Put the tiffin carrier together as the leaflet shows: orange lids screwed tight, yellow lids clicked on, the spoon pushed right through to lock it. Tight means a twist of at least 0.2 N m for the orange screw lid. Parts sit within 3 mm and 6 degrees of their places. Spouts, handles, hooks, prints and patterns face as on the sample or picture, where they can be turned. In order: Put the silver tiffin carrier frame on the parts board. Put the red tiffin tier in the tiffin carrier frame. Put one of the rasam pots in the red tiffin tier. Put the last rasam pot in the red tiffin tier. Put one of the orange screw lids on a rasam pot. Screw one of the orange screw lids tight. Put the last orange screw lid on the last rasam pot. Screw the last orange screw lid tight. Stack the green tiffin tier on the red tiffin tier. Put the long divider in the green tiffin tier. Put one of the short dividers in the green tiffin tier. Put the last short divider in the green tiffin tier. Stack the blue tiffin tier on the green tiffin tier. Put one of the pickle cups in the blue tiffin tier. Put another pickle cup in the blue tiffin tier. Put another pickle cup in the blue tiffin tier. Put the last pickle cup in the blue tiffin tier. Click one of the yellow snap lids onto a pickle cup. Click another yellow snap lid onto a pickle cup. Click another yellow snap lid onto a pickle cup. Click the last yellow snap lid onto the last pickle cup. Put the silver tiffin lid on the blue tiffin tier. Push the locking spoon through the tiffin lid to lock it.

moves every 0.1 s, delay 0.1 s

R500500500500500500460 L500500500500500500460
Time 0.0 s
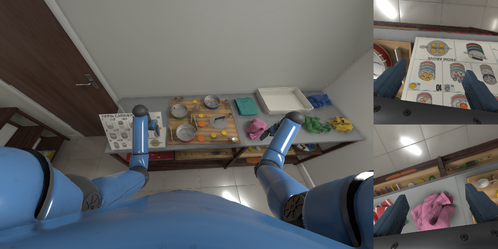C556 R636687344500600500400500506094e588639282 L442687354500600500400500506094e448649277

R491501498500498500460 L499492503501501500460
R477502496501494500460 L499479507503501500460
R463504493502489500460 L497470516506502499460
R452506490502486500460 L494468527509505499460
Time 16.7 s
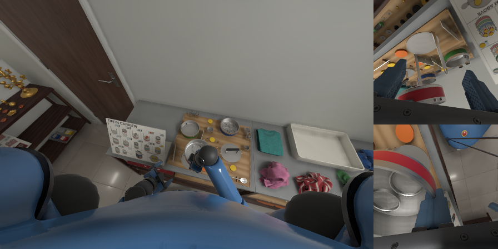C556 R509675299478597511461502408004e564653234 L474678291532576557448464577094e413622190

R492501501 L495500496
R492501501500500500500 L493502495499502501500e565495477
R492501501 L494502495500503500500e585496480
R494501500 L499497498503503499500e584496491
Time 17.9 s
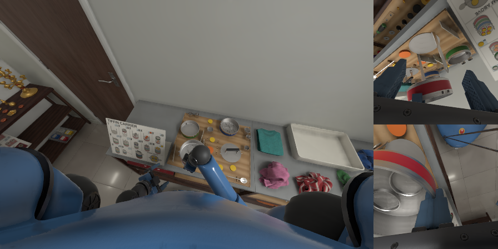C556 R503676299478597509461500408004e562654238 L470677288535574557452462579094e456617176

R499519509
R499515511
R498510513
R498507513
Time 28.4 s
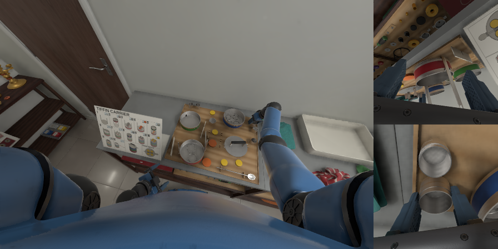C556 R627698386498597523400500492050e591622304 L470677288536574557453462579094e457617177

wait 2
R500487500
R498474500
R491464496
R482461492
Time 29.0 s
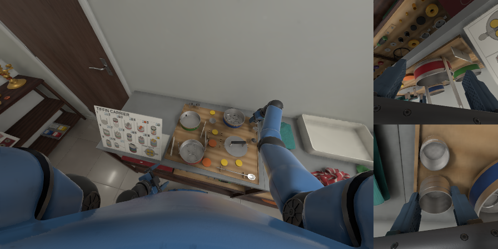C556 R626692386498597523400500492050e590624302 L470677288536574557453462579094e457617177

R469468487
R458478482
R452485480
R451488479
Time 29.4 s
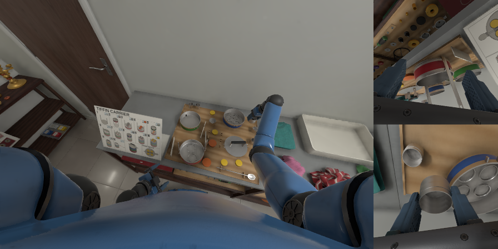C556 R614678380499597524400500492050e581634295 L470677288536574557453462579094e457617177

R452489479
R452490480
R451491480
R450492479
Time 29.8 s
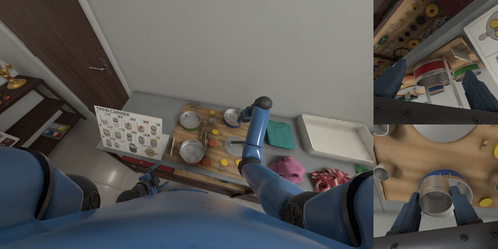C556 R592673371499597524400500492050e571642285 L470677288536574557453462579094e457617177

R450493479500499500500
R450495479
R450496479499499501500
R451497479
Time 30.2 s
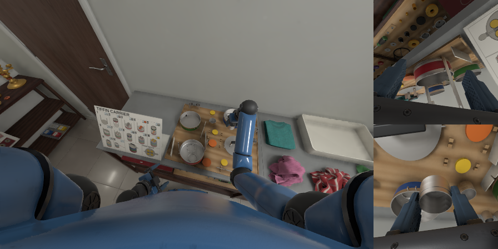C556 R570670361499597524400501491050e562647276 L470677288536574557453462579094e457617177

R451499480
R450500480
R450501479
R450502479
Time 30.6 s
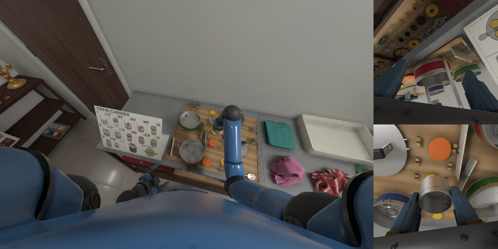C556 R549669352498597523400500491050e555650268 L470677288536574557453462579094e457617177

R451503479500499500500
R451504479
R453509480500499501500
R456518481
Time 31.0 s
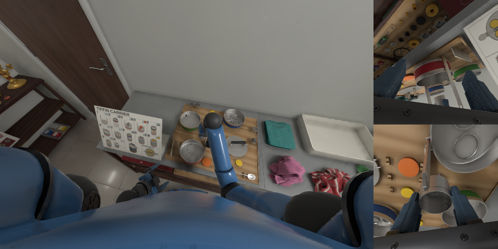C556 R529670343499597523400501490050e551651262 L470677288536574557453462579094e457617177

R464530485
R474538490
R487536495
R496527498
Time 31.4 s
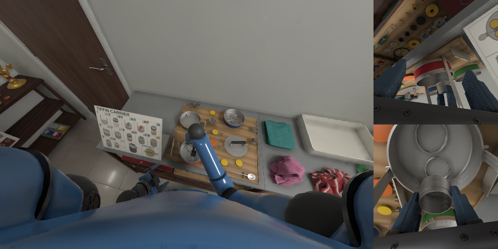C556 R510682335498597523401500490050e550652257 L470677288536574557453462579094e457617177

R499515499
hold
hold
hold
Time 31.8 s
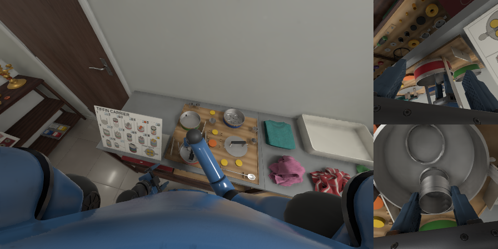C556 R509690334497597523401500490050e550653254 L470677288536574557453462579094e457617177

hold
hold
R500499501
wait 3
R500505500
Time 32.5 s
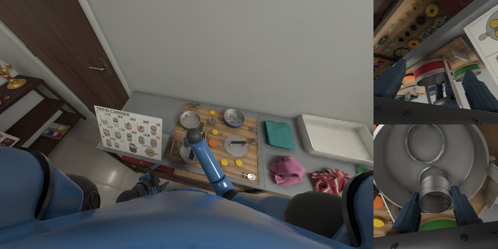C556 R509690335497597523401500490050e550653255 L470677288536574557453462579094e457617177

R501510500
R501510500
R500509500
R500508499
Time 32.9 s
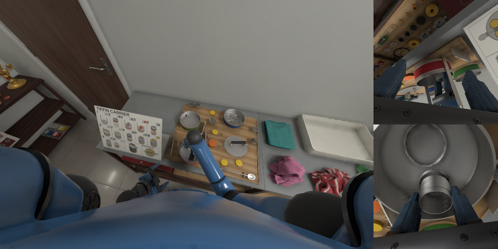C556 R509693335497597523401500490050e551653254 L470677288536574557453462579094e457617177

R500506499
R500504500
hold
hold
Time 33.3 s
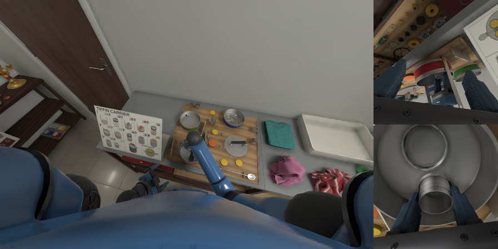C556 R509696335497597523401500490050e551653254 L470677288536574557453462579094e457617177

R500500500500500500510
R500500500500500500509
hold
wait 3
R500500500
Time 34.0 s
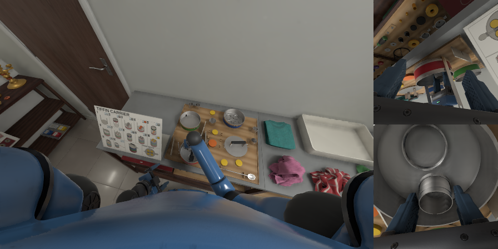C556 R509696335497597523401500490059e551653253 L470677288536574557453462579094e457617177

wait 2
R500488500
R500477503500500500507
R502475518499500500500
R505478533498500500500
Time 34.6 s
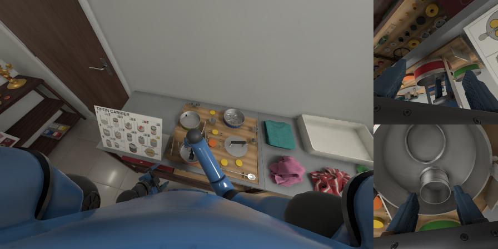C556 R509690336497597523401500489059e550653255 L470677288536574557453462579094e457617177

R512484541497500500500
R520491543496501499500
R527497540495501499500
R531499537495500499500
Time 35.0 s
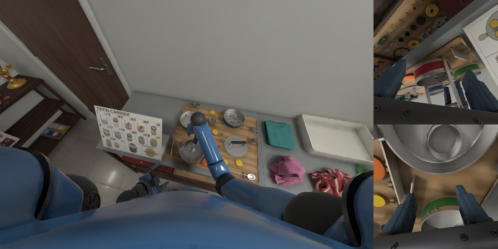C556 R516684354498598518400500490066e546649270 L470677288536574557453462579094e457617177

R534500535495500499500
R535502533495501500500
R535503533496501500500
R536503533496501499500
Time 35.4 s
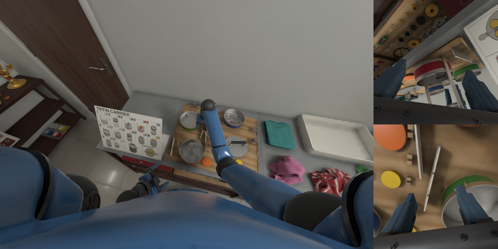C556 R529684368499599510400500491066e547642286 L470677288536574557453462579094e457617177

R536503531495501499500
R534503529495501499500
R528503523496500499500
R520502516498500500500
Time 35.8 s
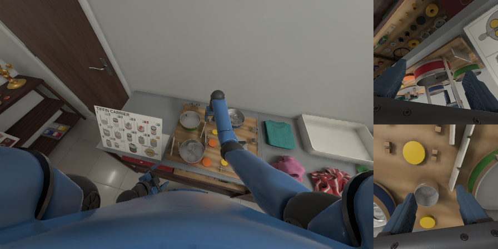C556 R546686383500600501400500492066e552632301 L470677288536574557453462579094e457617177

R510501508499500500500
hold
R500499500
hold
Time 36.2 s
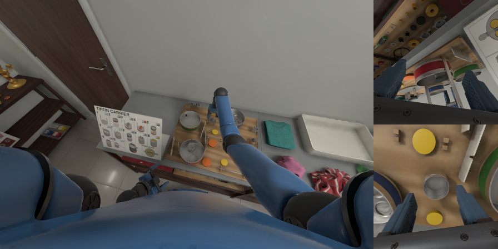C556 R550687387500600500400500492066e554627307 L470677288536574557453462579094e457617177

R500501500
R500508500
R500515499
R499519499
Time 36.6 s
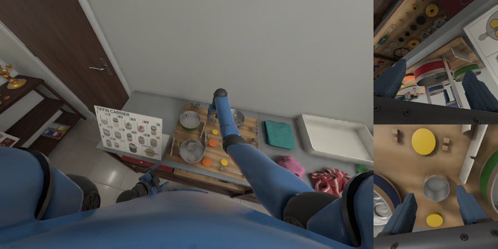C556 R550689387500600500400500492066e554627307 L470677288536574557453462579094e457617177

R499520499
R500516499
R500511500
R500505500
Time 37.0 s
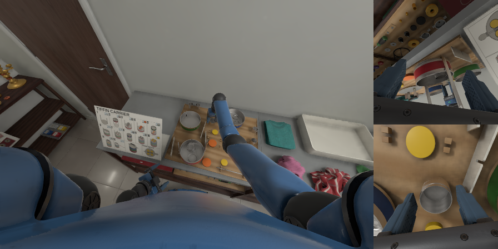C556 R550697386500600500400500492066e554627307 L470677288536574557453462579094e457617177

hold
R500500499500500500460
R500500500500500500460
R500500500500500500460
R500499500500500500460
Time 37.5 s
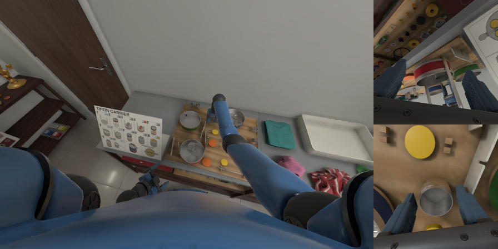C556 R550698386500600500400500492062e554627308 L470677288536574557453462579094e457617177

R500500500500500500460
R500500500500500500490
R500499500500500500490
R500499500500500500490
R500500500
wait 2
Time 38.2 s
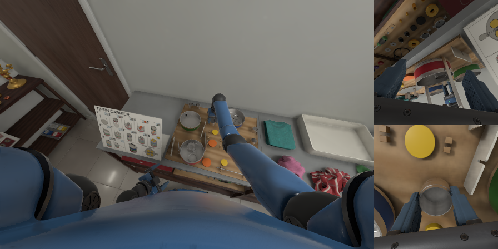C556 R550698386500600500400500492049e554627308 L470677288536574557453462579094e457617177

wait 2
R500498500 L500498500
R500492500e500494499 L500492500e505492500
R500484499e500485499 L500485499e505484500
R500478500e500480499 L500478499e501479500
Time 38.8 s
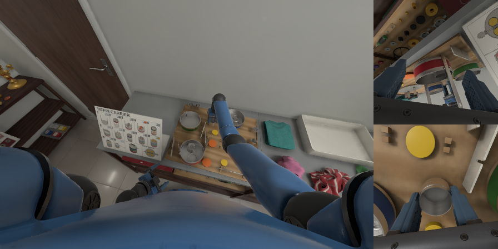C556 R550697386500600500400500492049e554627307 L470676288536574557453462579094e458617177

R500474500e500481499 L500474500e500479499
R500476500e500481499 L500477500e500480500
R500481499e500480500 L500481500e500480500
R500481500e500480500 L500481500e500480500
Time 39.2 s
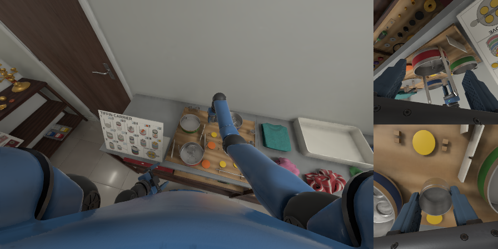C556 R550696386500600500400500492049e554628307 L470675288536574557453462579094e458618177

R500480500e500480500 L500481500e500480500
R500479500e500480500 L500480499e500480500
R500480500e500480500 L500481499e500480500
R500485500e500480501 L500485500e500481501
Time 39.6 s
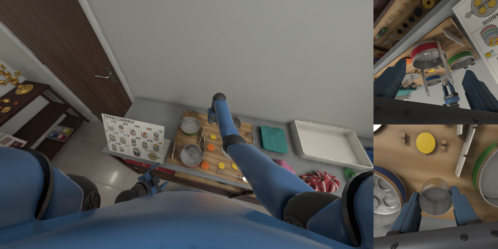C556 R550696386500600500400500492049e554627307 L470675288536574557453462579094e458617176

R500492500e500485501 L500492500e500487501
hold
R500500500
hold
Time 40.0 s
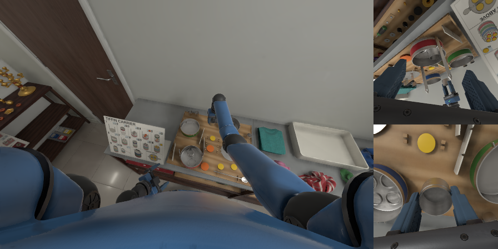C556 R550698386500600500400500492049e554627308 L470677288536574557453462579094e458617177

hold
R488500490
R476502479
R468504471
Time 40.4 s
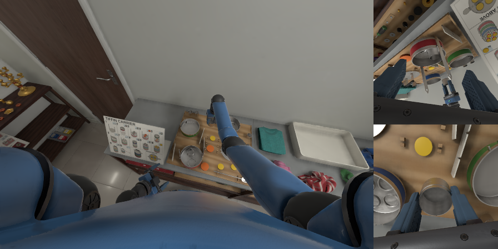C556 R546698383500600500400500492049e553629305 L470677288536574557453462579094e458617176

R465504468
R464504466
R464504465500499500500
R466505464
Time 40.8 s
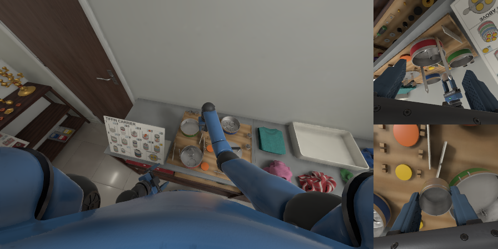C556 R533700371500600500400500492049e548639292 L470677288536574557453462579094e458617177

R468505463
R470504461
R472503459
R477503456499499500500
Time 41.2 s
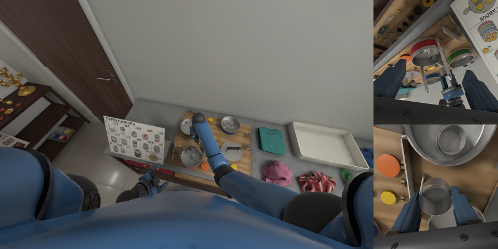C556 R519702354500600501400501491049e545646278 L470677288536574557453462579094e458617177

R483502454
R491501452
R497503452500500501500
R500512456
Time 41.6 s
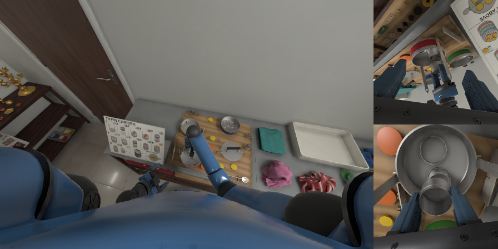C556 R511703330500600500400501490049e547651262 L470677288536574557453462579094e458617177

R500522464
R500525479
R500522492
R500513498
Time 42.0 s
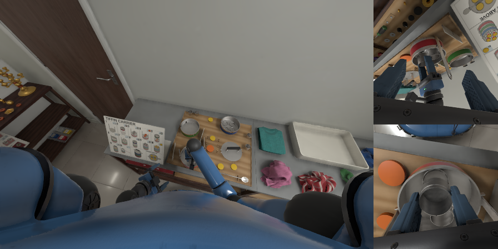C556 R511712318500600500400500490049e553653250 L470677288536574557453462579094e458617177

hold
hold
R500499500
R500500500
